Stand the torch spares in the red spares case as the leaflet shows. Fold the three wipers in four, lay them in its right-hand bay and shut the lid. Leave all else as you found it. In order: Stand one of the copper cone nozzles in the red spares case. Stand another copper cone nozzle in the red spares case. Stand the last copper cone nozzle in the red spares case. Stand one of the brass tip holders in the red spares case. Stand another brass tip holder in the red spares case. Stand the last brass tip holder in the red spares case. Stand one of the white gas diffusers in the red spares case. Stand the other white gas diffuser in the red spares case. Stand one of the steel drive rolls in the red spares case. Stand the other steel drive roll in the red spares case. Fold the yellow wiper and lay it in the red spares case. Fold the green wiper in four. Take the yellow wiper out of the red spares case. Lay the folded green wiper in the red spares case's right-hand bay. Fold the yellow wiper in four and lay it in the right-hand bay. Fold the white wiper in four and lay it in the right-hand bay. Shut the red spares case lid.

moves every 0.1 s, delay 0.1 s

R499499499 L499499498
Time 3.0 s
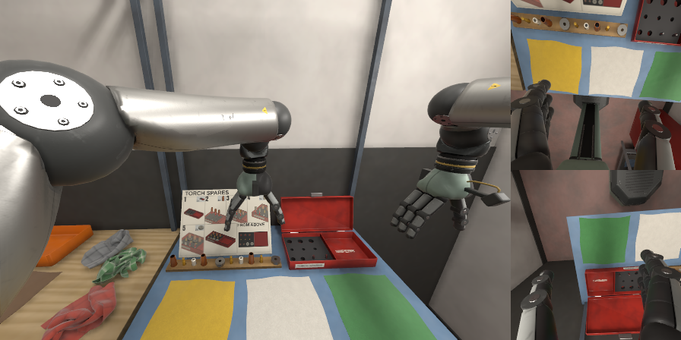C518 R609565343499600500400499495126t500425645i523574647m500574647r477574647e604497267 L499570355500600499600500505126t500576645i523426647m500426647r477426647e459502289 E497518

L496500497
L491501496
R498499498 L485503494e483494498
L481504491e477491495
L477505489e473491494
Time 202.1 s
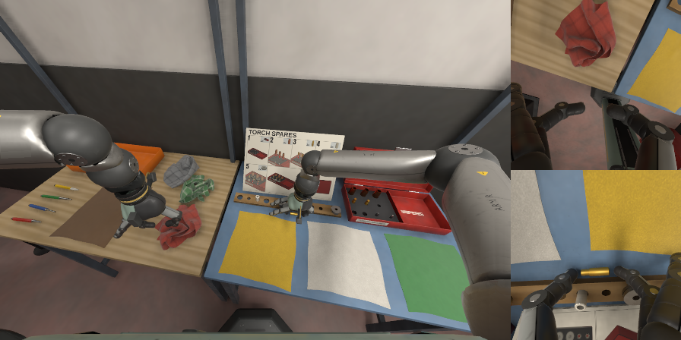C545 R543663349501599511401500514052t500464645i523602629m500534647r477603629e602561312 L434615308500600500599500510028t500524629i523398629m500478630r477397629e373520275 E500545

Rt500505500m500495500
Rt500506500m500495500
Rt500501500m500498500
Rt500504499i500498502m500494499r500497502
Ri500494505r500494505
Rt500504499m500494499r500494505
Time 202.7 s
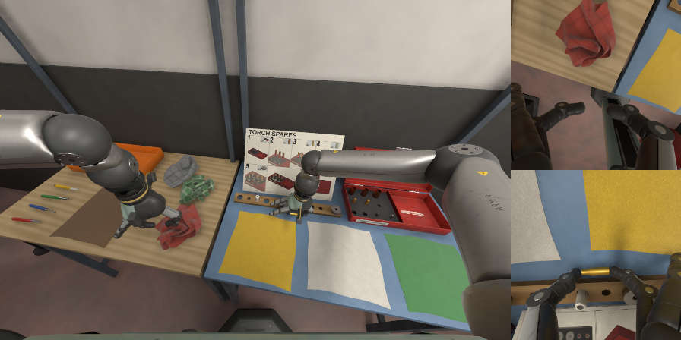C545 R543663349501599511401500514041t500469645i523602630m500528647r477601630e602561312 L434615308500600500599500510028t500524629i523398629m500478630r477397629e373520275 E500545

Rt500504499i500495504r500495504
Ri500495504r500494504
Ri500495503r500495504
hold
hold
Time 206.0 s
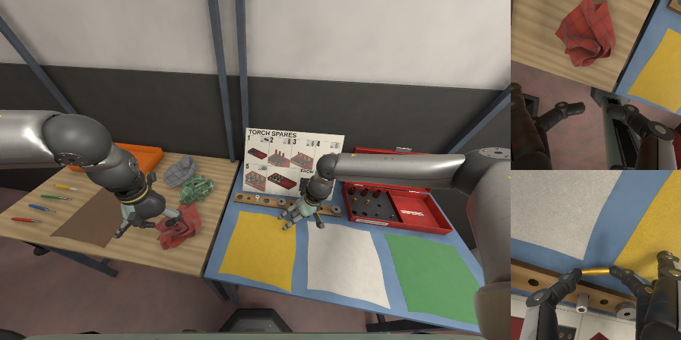C545 R549662344496599510406500465040t500470645i523591638m500528647r477591638e611559306 L434615308500600500599500510028t500524629i523398629m500478630r477397629e373520275 E500545

R503500497500494500500m500493498r500499501
R502500498500495500500
R502499498500496500500
R502499497500497500500
R502500497500498500500
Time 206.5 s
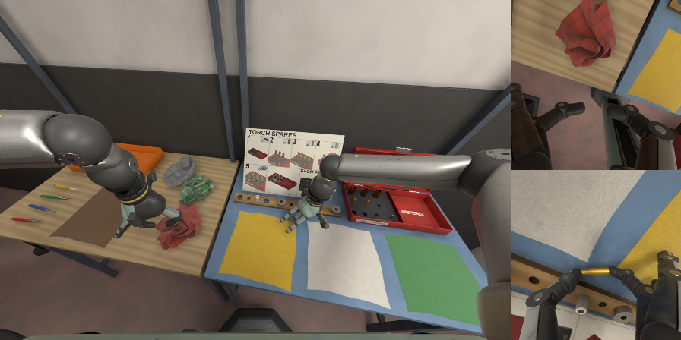C545 R551663343495599509410500457040t500470645i523591638m500527647r477590638e612559305 L434615308500600500599500510028t500524629i523398629m500478630r477397629e373520275 E500545

R501500498500499500500
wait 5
Rt500502500m500497500
Rt500501500m500499500
Rt500499500m500501500
Rt500499500
Rt500498500m500501500
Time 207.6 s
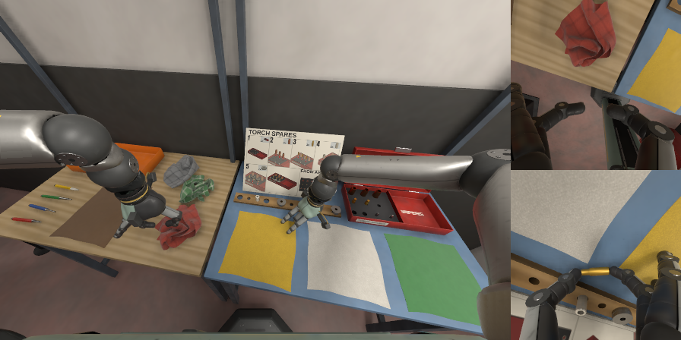C545 R551663343495599509410500456044t500468645i523591638m500529647r477590638e613559305 L434615308500600500599500510028t500524629i523398629m500478630r477397629e373520275 E500545

Rm500501500
Rt500496500m500504500
Rm500505500
Rt500498500m500505500
Rt500499500m500504500
hold
Rm500500499
Rm500499500
Ri500502499r500502499
Ri500506495r500507495
Ri500508494r500509493
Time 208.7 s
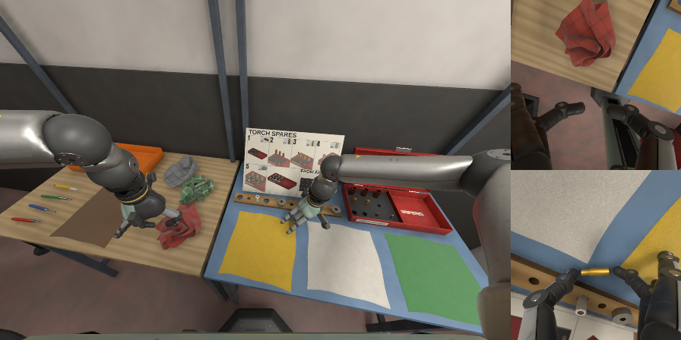C545 R551663343495599509410500456050t500465645i523593637m500533647r477593637e613559305 L434615308500600500599500510028t500524629i523398629m500478630r477397629e373520275 E500545

Ri500508494r500508494
Rr500505496
hold
R501497499e499497501
R501493499r500503498e499494501
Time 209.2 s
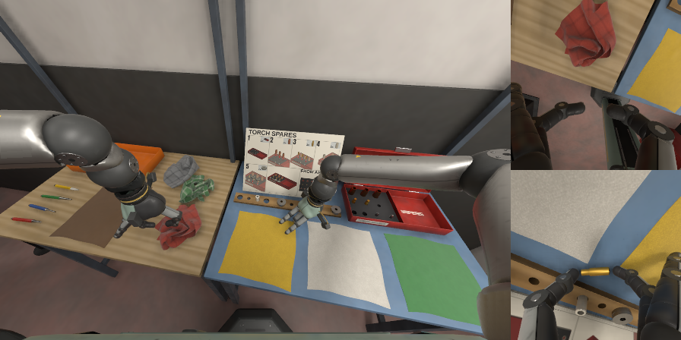C545 R551662343495599509410500456050t500465645i523601631m500533647r477598633e613558305 L434615308500600500599500510028t500524629i523398629m500478630r477397629e373520275 E500545

R500488499i500501499e499492501
R500483499i500502498
R501479499500502500500
R502478499499505499500i500503497
R503478499499508499500
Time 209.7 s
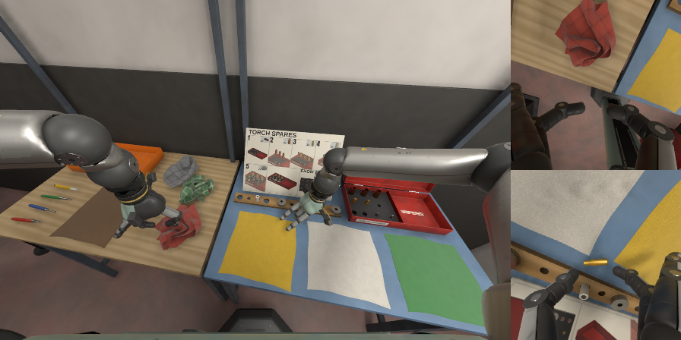C545 R551653343496600509409500460050t500465645i523600631m500533647r477602629e614553305 L434615308500600500599500510028t500524629i523398629m500478630r477397629e373520275 E500545

R503479499498509499500
R503479499498510499500
R503479499498510499500e498486501
R503482498498509500500e498483500
R502486499499507500500e498485500
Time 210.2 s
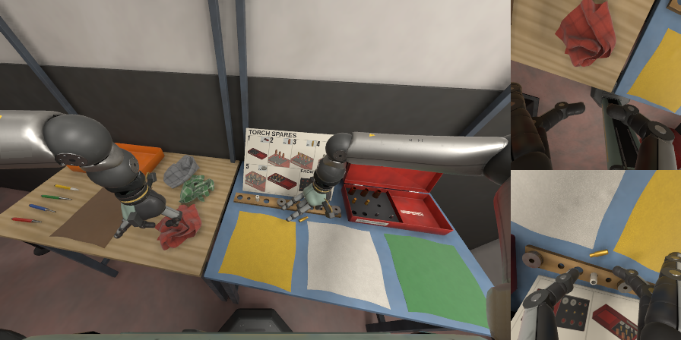C545 R553643343498600506403500477050t500465645i523600631m500533647r477602629e614546304 L434615308500600500599500510028t500524629i523398629m500478630r477397629e373520275 E500545

R501491499499504499500e496491502
hold
hold
hold
B502497495
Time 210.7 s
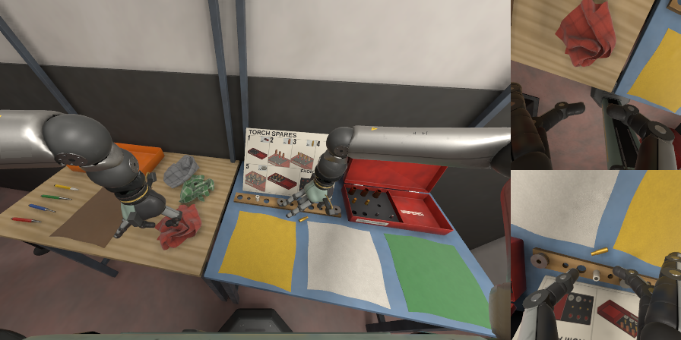C545 R553640343499600505402501480050t500465645i523600631m500533647r477602629e613543304 L434615308500600500599500510028t500524629i523398629m500478630r477397629e373520275 E500545

B507490482
B513482469
B514480467
B510486477
R501499498
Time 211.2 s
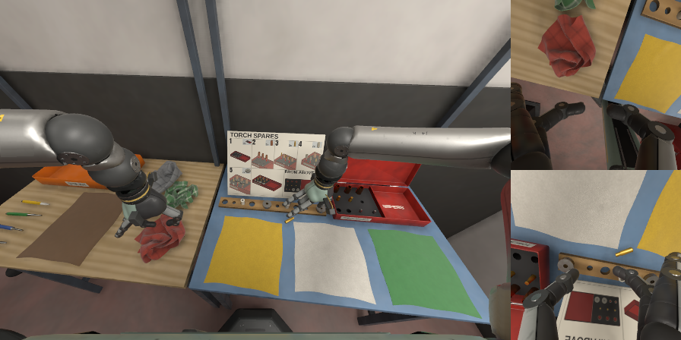C545 R553641342499600505402500480050t500465645i523600631m500533647r477602629e611543303 L433615308499600499599501510028t500524629i523398629m500478630r477397629e371519274 E500545

hold
Ri500504497
hold
Ri500502498
hold
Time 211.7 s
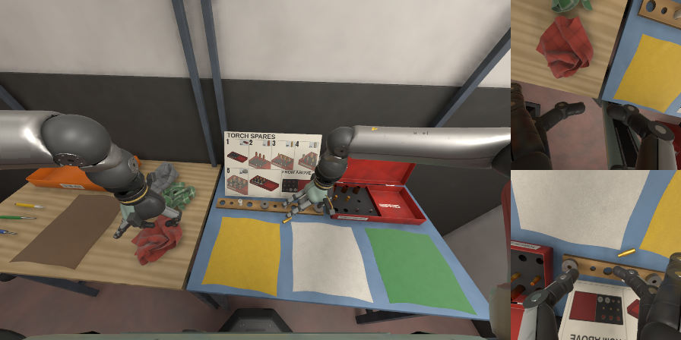C545 R554640343500600505402501480050t500465645i523603629m500533647r477602629e614543305 L434615309500600500599500510028t500524629i523398629m500478630r477397629e374520276 E500545

hold
hold
hold
hold
R500499499500501500500t500504500m500496500 L502500500500499500500t500497500m500503500
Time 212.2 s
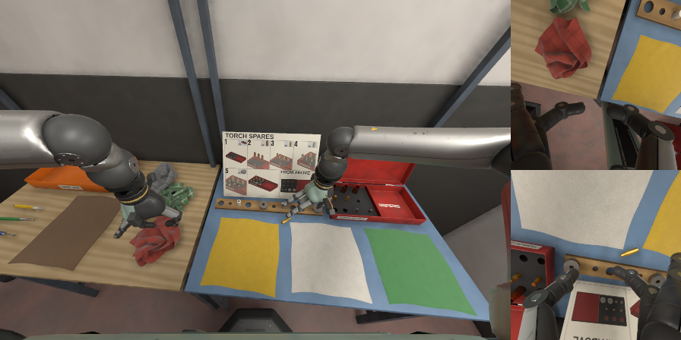C545 R554640343500600505402501480050t500465645i523603629m500533647r477602629e613543304 L434615308500600500599500510028t500524629i523398629m500478630r477397629e373520275 E500545

R502500499499502501500t500507500m500493500 L505501501500497500500t500498499i500501501m500503499r500501501
R503500499498503502500t500510500m500490500 L507501502500495500500t500499500i500499500m500501500r500501500
R502499498498504502500 L509502502500494500500m500501500r500501500
R502499498498505502500t500504499i500498502m500495499r500498502 L510502501500493500500t500498499i500502502m500503499r500502502
R502499497497506502500t500501500i500500501m500499500r500501500 L511503501500492500500t500498500i500501500m500501500r500498499
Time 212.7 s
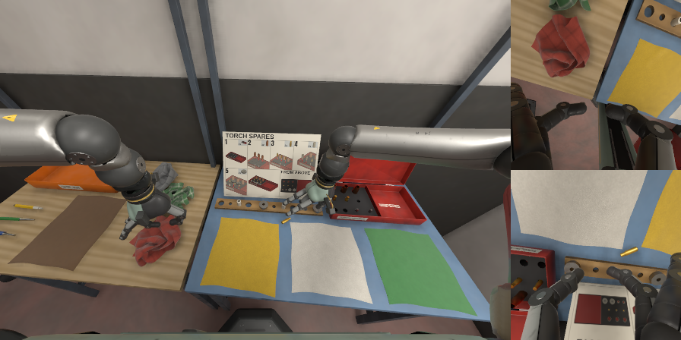C545 R554640342497600502401497486032t500474645i523603629m500524647r477602630e614544303 L437616309500600500598500520024t500522629i523398630m500481630r477399630e376519279 E500545

R503499497497506503500t500504500m500497500 L512503503500491500500m500502499r500500501
R503499497497507503500t500502500m500497500r500500499 L513503504500490500500t500500501i500498498m500499501r500499499
R503499497496508503500t500503499i500498502m500495499r500497502 L516504504501489500500i500498498
R504499497495509504500t500502500i500501499m500498500r500501499 L518505504501488500500
R504499497495510504500t500503499i500501499m500497499r500503498 L519506504500486500500
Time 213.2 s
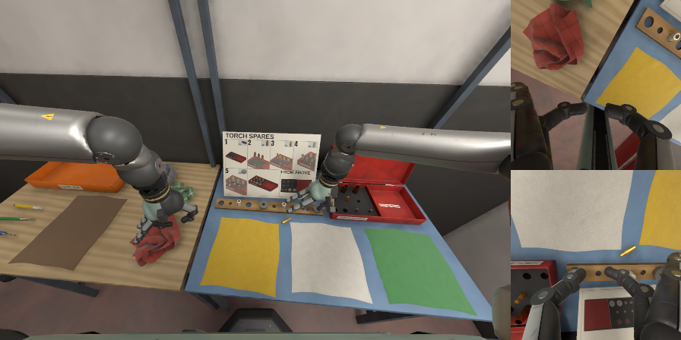C545 R556640341491599496400491501025t500477644i523601631m500520646r477598633e617546301 L445619312500600500592500539022t500521629i523401633m500481630r477397629e383518287 E500545

R504498497495510504500i500499501m500497499r500502498 L520505505500485500500e520497518
R504498497495510504500t500499500i500502498m500501500r500504497 L520505506500485500500i500497498e521497518
R505499496495511505500t500502500i500501499m500497500r500500499 L520506506500485500500e520500518
R504499496495511505500i500499501r500496503 L521507505500484500500i500496496
R504499496495511504500i500497502r500494505 L521506505501484500500
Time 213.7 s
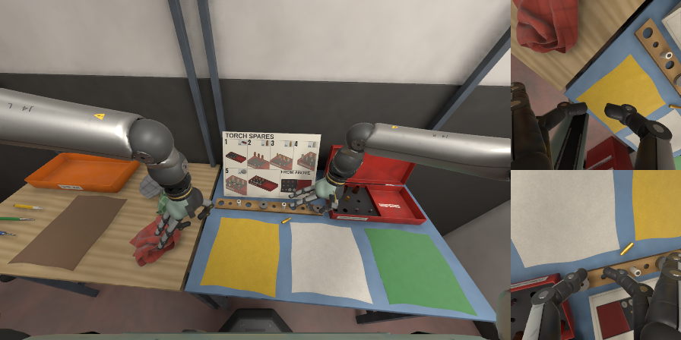C545 R558640340481597489404484522020t500479644i523600632m500517646r477600631e621548297 L456622316499600499577501564023t500521629i523400631m500481630r477397629e394517297 E500545

R504498496495511504500t500499501i500503497m500501501r500503498 L520506505501485500500
R504499496494511505500m500504501 L520506505500485499500
R504499496494511505500 L521506506500484499500
R504498496495510504500 L520506506500485500500
R504498496495510504500 L520505506500485500500
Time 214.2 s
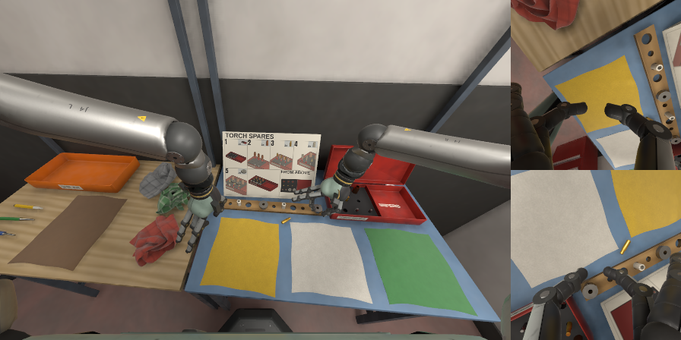C545 R560639338470594484412480543023t500478645i523602629m500519647r477603629e625551293 L467626319499600499554502584023t500521629i523398629m500481630r477397629e404520306 E500545

R504499496495511505500 L521506505500484500500
R504499496495511505500 L520506505501484500500e521504511
R503499496494511505500 L521506505501485500500
R504499496494511504500 L522507506500485500500
R504499496495511504500e505500492 L524508506500485499500
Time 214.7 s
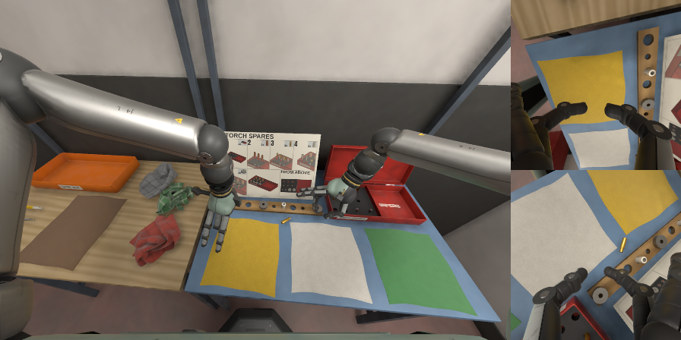C545 R562639336458589481425478563024t500478645i523603629m500520647r477603629e629553288 L479630323499600498527502596023t500521629i523398629m500481630r477397629e416523312 E500545

R503498496495511505500e506500491 L527510508500484499500
R503498495495511505500e507505490 L531511508500484500500
R503499495495511505500 L533511508500485500500
R503499496495511504500 L533511508500485499500
R504499496494511504500 L533512509500484499500
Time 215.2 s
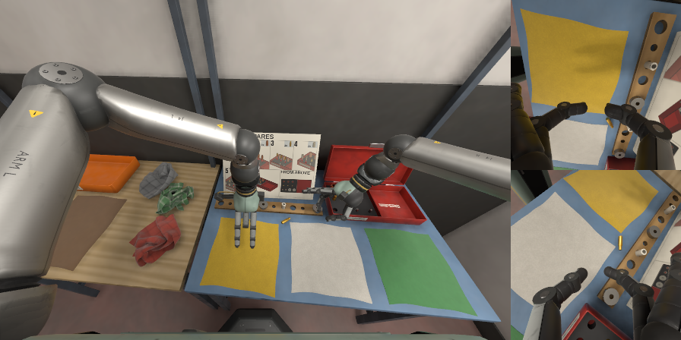C545 R564639335447583483443480579024t500478645i523603629m500520647r477603629e633555282 L497636329500600497497503600023t500521629i523398629m500481630r477397629e432530318 E500545

R503498496495510505500 L532512509500484499500
R503498495495511505500 L532512508500485499500
R503499495495511504500 L532511508500485499500
R503499495495511505500 L532511508500485500500e533515501
R503498496495510505500 L531511507500485500500e533514499
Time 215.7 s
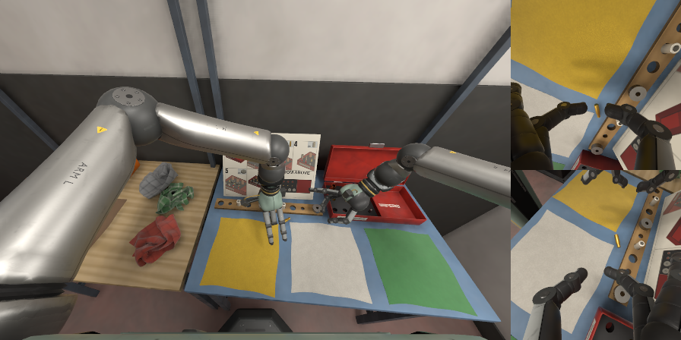C545 R566638333436576487462484591024t500478645i523603629m500520647r477603629e637558274 L515643334501600496468504595023t500521629i523398629m500481630r477397629e449540320 E500545

R502498496495510504500 L527510506500486499500e528514498
R502499496495509503500 L521509505500487499500
R502499496496508503500 L516510505500490499500
R501499497497507503500 L513514503500494499500
R501498497497507503500 L509517502500497500500
